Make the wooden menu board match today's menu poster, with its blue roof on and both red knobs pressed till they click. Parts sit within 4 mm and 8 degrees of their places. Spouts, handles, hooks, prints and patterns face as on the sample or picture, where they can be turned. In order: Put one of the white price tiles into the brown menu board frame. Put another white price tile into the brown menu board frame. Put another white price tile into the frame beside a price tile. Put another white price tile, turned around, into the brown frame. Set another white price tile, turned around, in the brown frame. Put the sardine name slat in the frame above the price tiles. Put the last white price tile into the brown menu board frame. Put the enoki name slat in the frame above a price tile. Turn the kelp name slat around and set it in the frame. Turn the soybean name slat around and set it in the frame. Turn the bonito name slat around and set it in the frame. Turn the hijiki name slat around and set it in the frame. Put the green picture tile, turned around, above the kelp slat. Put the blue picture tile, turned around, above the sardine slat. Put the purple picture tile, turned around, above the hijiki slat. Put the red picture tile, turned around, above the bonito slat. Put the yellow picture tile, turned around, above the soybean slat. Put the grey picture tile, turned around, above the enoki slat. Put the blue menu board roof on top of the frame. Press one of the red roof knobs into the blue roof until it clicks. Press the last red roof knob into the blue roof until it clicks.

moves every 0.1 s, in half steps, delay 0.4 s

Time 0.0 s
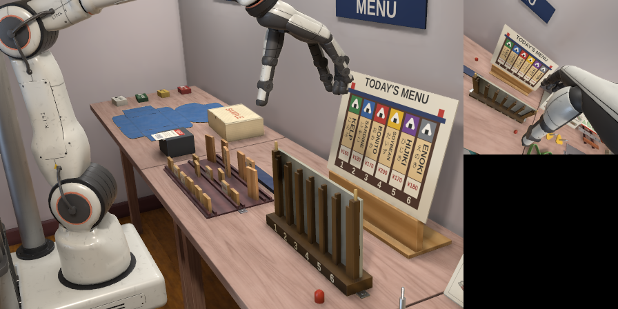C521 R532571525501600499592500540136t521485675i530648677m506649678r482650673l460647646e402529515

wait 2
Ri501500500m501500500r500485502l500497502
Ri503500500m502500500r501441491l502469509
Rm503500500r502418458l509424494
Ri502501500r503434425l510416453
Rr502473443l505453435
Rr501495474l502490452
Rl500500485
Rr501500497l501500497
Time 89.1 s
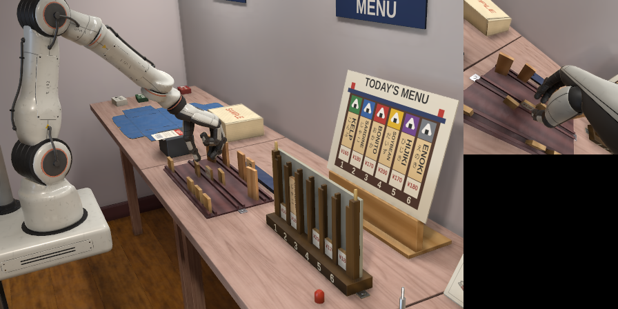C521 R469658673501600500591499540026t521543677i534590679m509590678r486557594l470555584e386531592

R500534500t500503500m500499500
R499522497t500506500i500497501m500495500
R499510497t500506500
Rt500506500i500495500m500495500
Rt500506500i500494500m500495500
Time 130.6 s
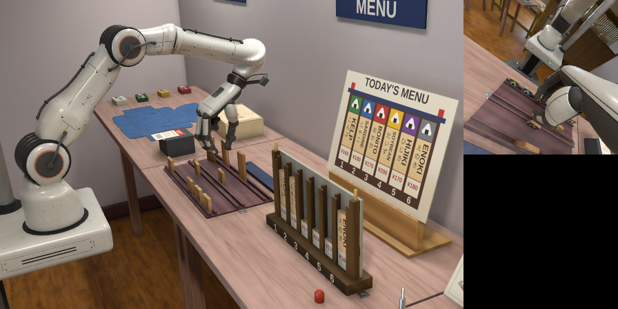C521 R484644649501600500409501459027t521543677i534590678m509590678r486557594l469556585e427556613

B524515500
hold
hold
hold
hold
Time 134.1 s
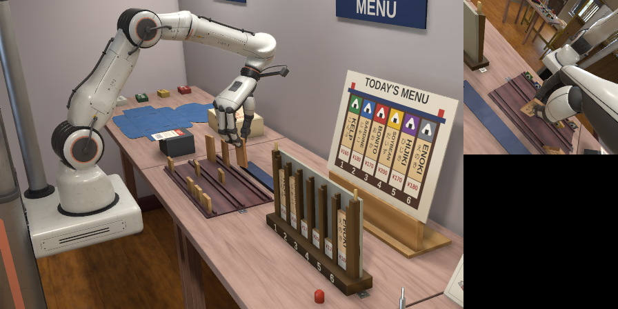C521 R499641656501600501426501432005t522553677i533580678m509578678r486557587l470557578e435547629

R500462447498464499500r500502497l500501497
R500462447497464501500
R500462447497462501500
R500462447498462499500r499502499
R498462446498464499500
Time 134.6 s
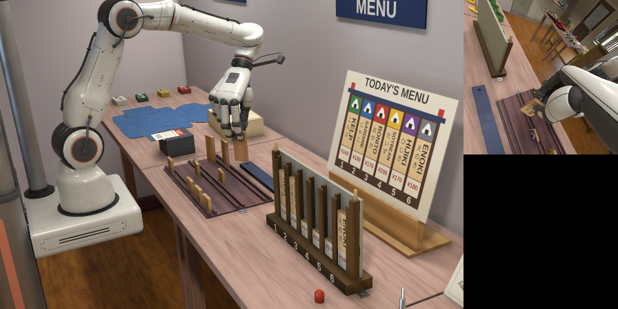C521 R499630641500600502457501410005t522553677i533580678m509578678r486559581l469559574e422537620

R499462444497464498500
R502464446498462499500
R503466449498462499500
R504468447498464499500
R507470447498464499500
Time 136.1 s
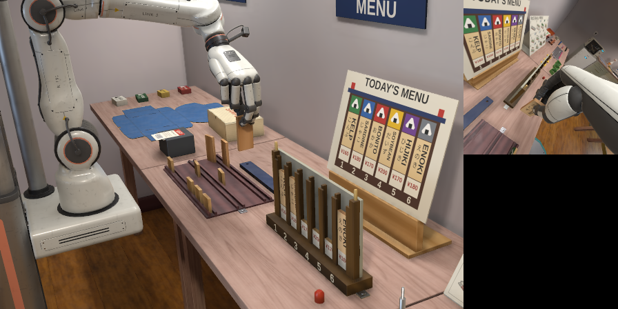C521 R504606600499600500555500416005t522553677i533580678m509578678r486561579l469560572e383529598

R529494448499464497500
R531496449500464496500t500514495
R535498446500464496500
R535498446500464496500
R536500447499464497500
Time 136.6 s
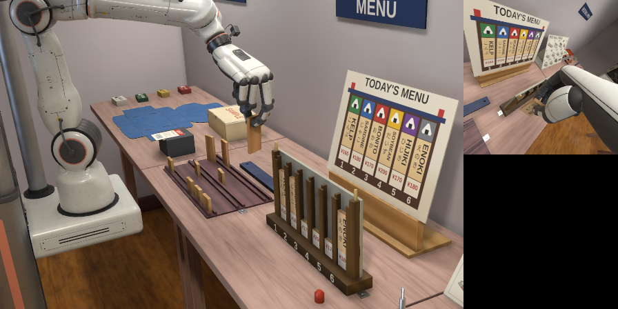C521 R510603586499600499580500440005t522553677i533580678m509578678r486561579l469560572e378529600

R536500447500464496500
R537500445502464497500
R536498444502464497500
R535500446500464496500
R534500448499464497500
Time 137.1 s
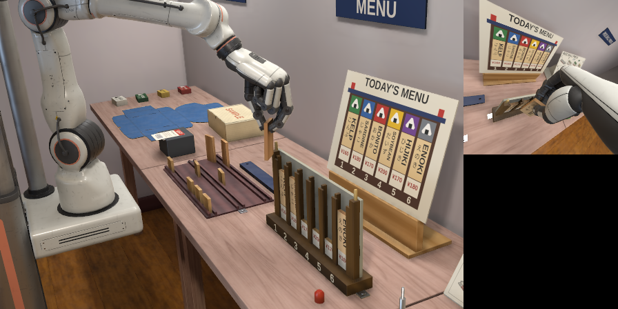C521 R519603572500600498596500471005t522553676i533579678m509578678r486561579l469560572e386529601

R535500449501464498500
R538502448501464498500
R539506451501466498500
R541506454501466498500
R539508467501474498500
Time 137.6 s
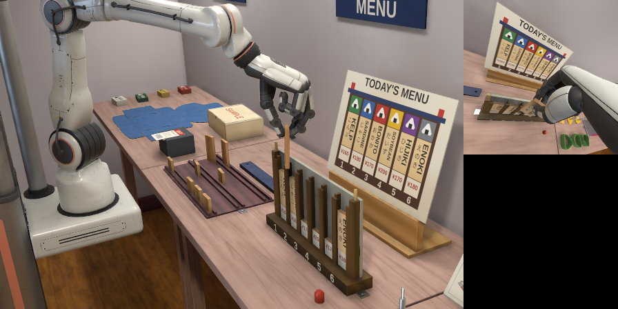C521 R529603558501600499600499506005t522553676i533579678m509578678r486561579l469560572e401530594

R532508479501482498500
R518504492
hold
R496498503498500499500
hold
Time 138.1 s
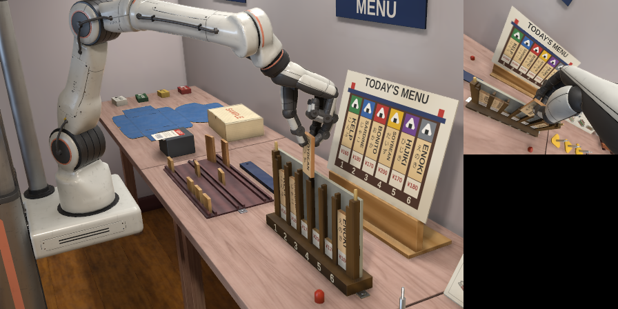C521 R540605545502600500593498536005t522553676i533579678m509578678r486561579l469560572e421537581

R499498502499500497500
R500500504498496495500
R501502507497492494500
R501506507
R500510504
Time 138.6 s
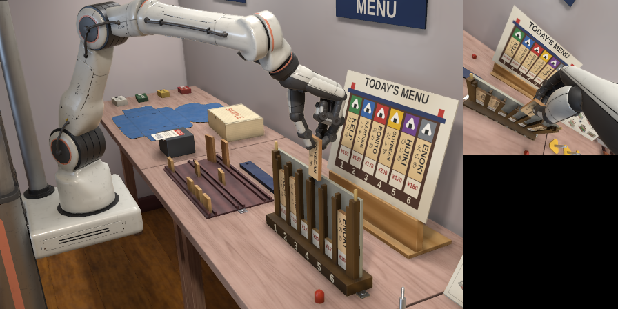C521 R543606544502600500592498540005t522553676i533579678m509578678r486561579l469560572e424538579

R499516502
R497520501
R497520501
R497516501
R499508502
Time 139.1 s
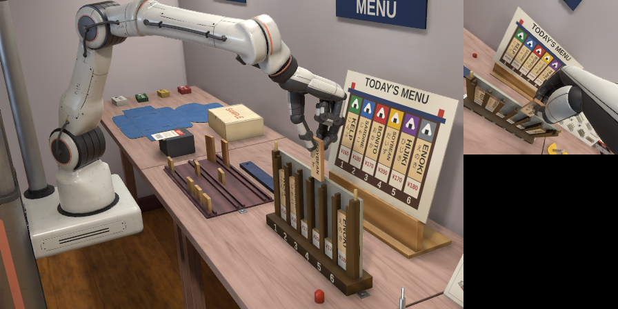C521 R543608545505600499590496544005t522553676i533579678m509578678r486561579l469560572e423538580

hold
hold
hold
hold
hold
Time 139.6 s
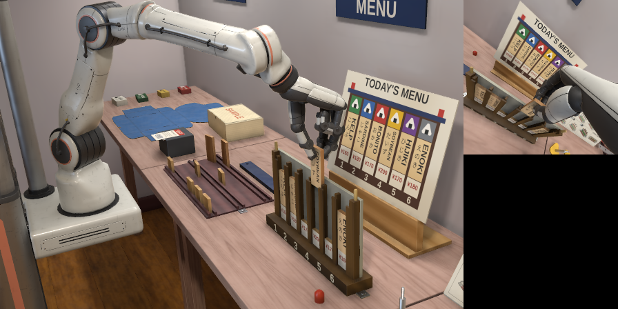C521 R544613545505600499590496543005t522553676i533579678m509578678r486561579l469560572e424538579

R495498504
hold
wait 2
R497512501
R497526501
R497532501
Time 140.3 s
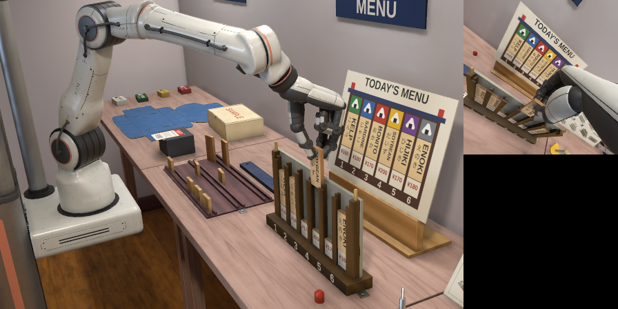C521 R543613546505600499590496543005t521553676i533579678m509578678r486561579l469560572e423538580

R499532502
R499532502
R497528501t500511497i499495498m500494497
R496516503t500504499i500498499m500498499
R497506501t500499500i500501500m500501500
Rt500499500i500502500m500501500
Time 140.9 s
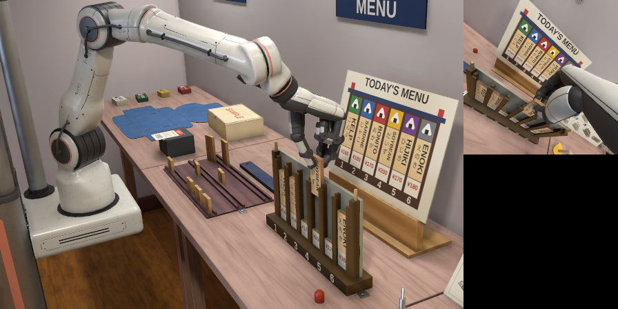C521 R543619546505600499590496543005t521553676i533579678m509578678r486561579l469560572e424539579

Rt500499500i500502500m500502500
Rt500498500i500503500m500502500
Rt500495499i500505500m500508500r500499502l500499502
Rt500492500i500508501m500511500
Rt500494500m500508500r500497508l501497507
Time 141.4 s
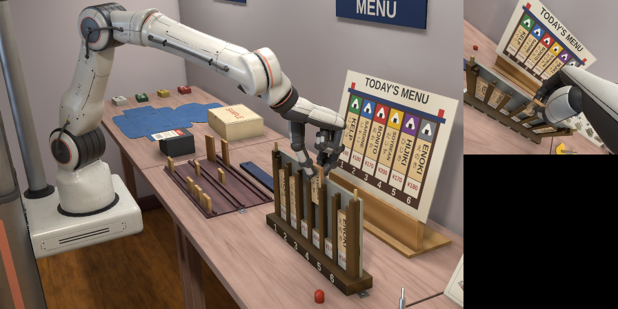C521 R543624545505600499590496544008t521550677i533580678m509580678r486561579l469560572e425539579

Ri500504500r500498505l502496506
Rr500496506l501498507
R499494502500502500500r500497505l501500505
R498480503500508500500
R495468509500518500500r500500503l501500502
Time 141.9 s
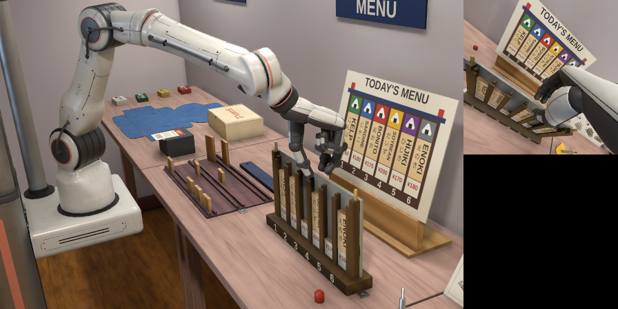C521 R543624545505600499590496544025t521543676i533589678m509590678r486559583l469558575e425539579

R490464522500526500500r500501502
R483470539499532502500l500500501
R477478558499536502500r500501502
R473486569500536500500r500501501
R472492574500536500500r500501501
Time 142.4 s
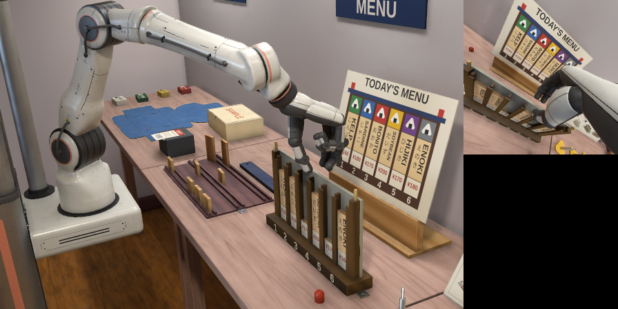C521 R543620546505600499593496537027t521542676i533591678m509591678r486555591l470556584e423538581

R472494571499536502500
R473496569499536502500
R474494568499534502500
R475496566501532503500
R477498565501532503500
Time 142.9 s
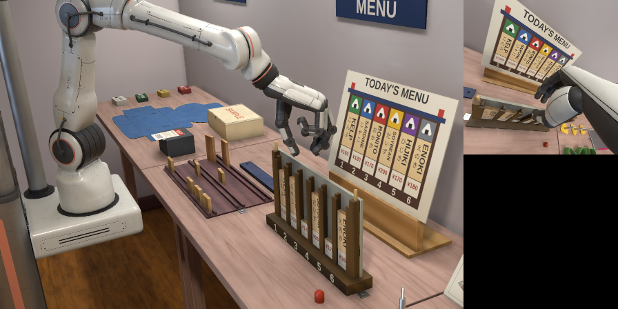C521 R538615561504600498600496505027t521542676i533591678m509591678r486557594l469556585e408531593

R477500565501534503500
R475500566501536503500
R474500568499536502500
R474502568499536502500
R476502567501538503500
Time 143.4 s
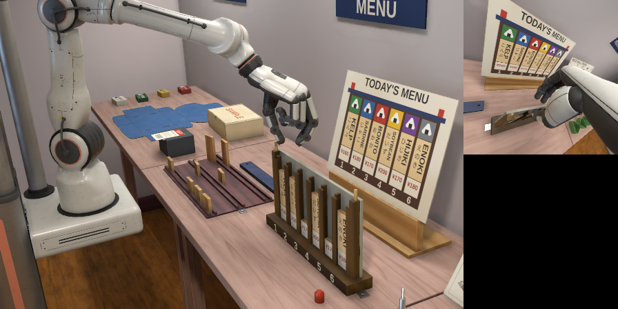C521 R531615579502600497596497473027t521542676i533591678m509591678r486557594l469556585e396529599

R477502565501538503500
R475504566501536503500
R474508568503536504500
R474510568503538504500
R475510566503536504500
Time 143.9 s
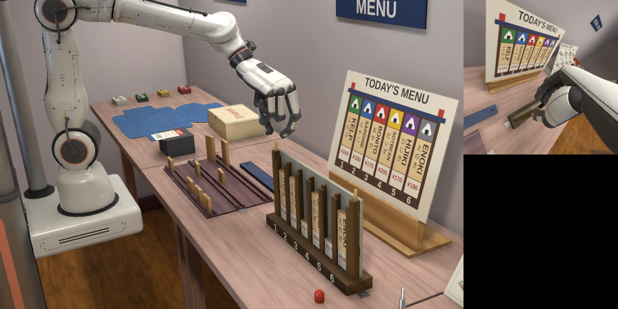C521 R524615599502600496579496439027t521542676i533591678m509591678r486557594l469556585e394529601

R475510566503536504500
R475510566503538504500
R475512566503538504500
R476514564503536504500
R475516566503538504500
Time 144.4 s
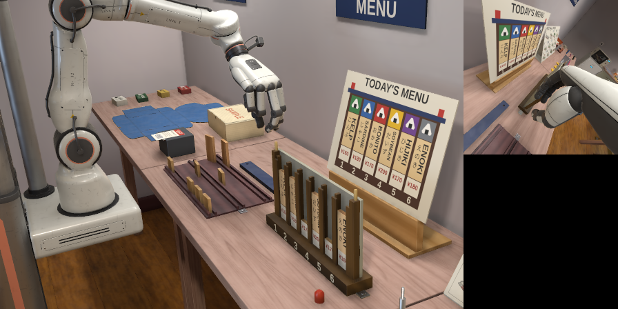C521 R518616616501600497557497418027t521542676i533591678m509591678r486557594l469556585e400529605

R475516566503538504500
R475516566503538504500
R476516564503536504500
R474518563503536504500
R474518563503538504500
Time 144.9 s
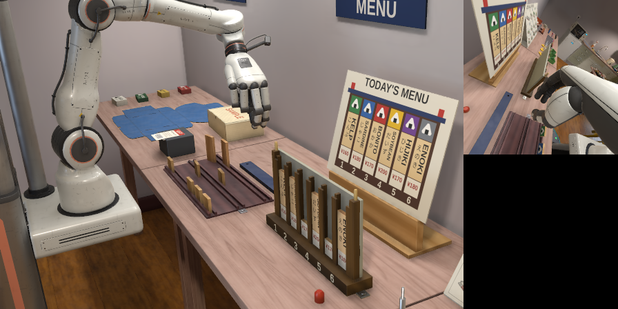C521 R511619634501600498525497403027t521542676i533591678m509591678r486557594l469556585e411532614

R474520563503538502500
R475522566503538502500
R475522566505538503500
R474522563505536503500
R475522562503536502500
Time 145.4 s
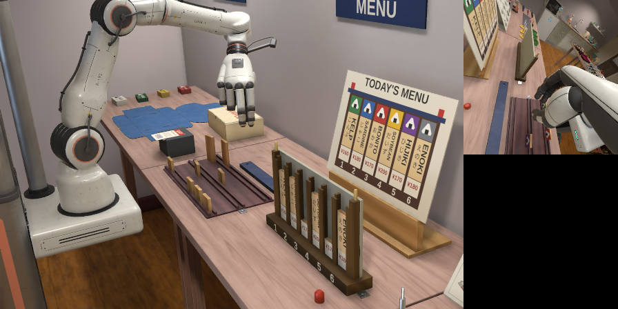C521 R505623652500600498491498400027t521542676i533591678m509591678r486557594l469556585e422539625

R475522562503538502500
R477524562503538502500
R475524562503538502500
R475524562503536502500
R477524562504536500500
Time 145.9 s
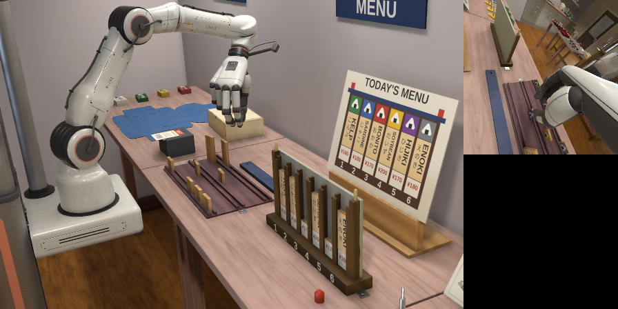C521 R498629669501600499458499409027t521542676i533591678m509591678r486557594l469556585e430547636

R477526562506538501500
R477526562506538501500
R478526561503536502500
R478524556503534502500
R484520546506528501500
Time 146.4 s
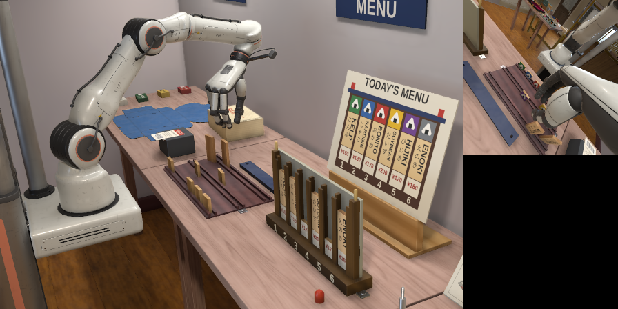C521 R492636686501600498429500429027t521542676i533591678m509591678r486557594l469556585e436557644

R488512534506522501500
R492504518504512500500
R496502507
hold
hold
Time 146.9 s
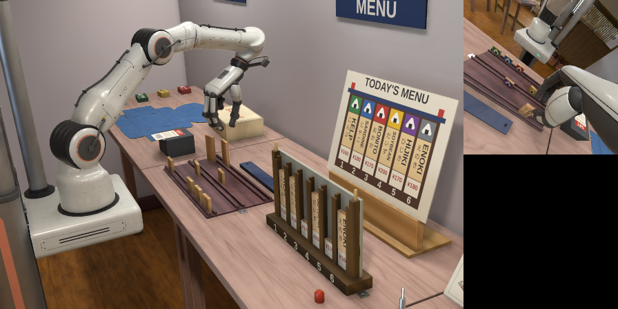C521 R486643702501600498410500456027t521542676i533591678m509591678r486557594l469556585e440565650

hold
hold
hold
R500498496
hold
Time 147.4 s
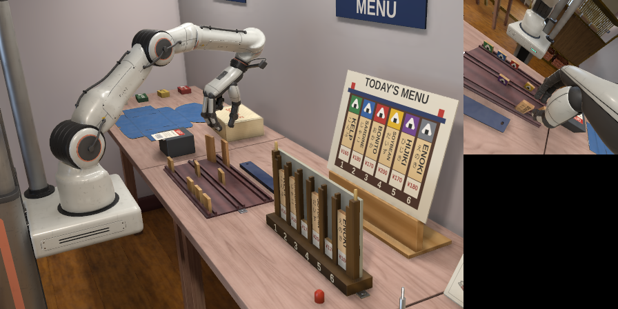C521 R486644705501600499408501460027t521542676i533591678m509591678r486557594l469556585e440565651

R500498496
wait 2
R495512488m500499500
R493526480t501504499i500498500m500497499r500500499l501500499
R491534479502500501500t500502500m500497500r499500500l501500500
R492534482t500503499m500498499r500500499
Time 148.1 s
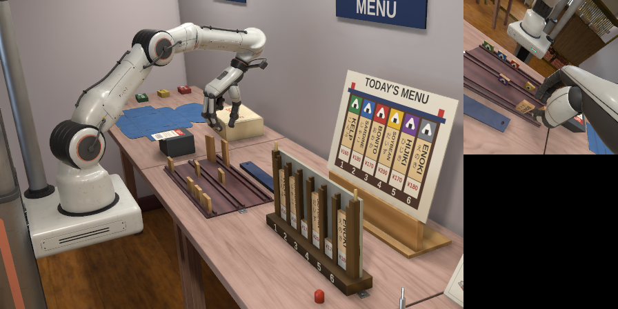C521 R486644704501600500408501460027t521542676i533591678m509591678r486557594l469556585e440565650

R496536486t501508498i500496499m500496498r500501497l500500497
R497532494t500499500i500499500m500499500r500501500l500500501
R497530496t500503500i500498500m500498500r500500499l500500499
R499524497t499496502i500500501m500501502r500500502l500500502
R499516497t500501501i500496500m500497501
